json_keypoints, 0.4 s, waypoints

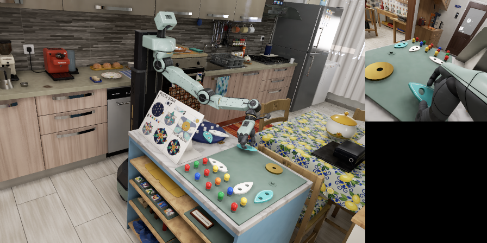R 875 95 42, 31 2 -95, 9 -100 0, 29, tips 22 24 131, 22 89 131, 8 54 78, -13 51 69. Base. Camera 1628 -1123 812, -68 60 -43, 62 78 11
{"arm": {"points": [838.0, 92.4, 156.6, 872.7, 119.6, 42.4, 877.0, 71.2, 42.5], "thumb": [21.9, 23.5, 131.0], "index": [22.2, 88.6, 131.2], "middle": [7.9, 53.9, 77.6], "ring": [-13.5, 51.2, 68.9]}, "base": [0.0, 0.0, 0.000]}

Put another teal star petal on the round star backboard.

{"arm": {"points": [837.1, 92.5, 195.5, 872.5, 112.0, 81.3, 875.4, 78.9, 81.4], "thumb": [22.0, 31.0, 129.0], "index": [23.1, 82.1, 129.3], "middle": [7.9, 54.1, 77.1], "ring": [-13.5, 51.7, 68.2]}, "base": [-0.1, 0.0, 0.000]}
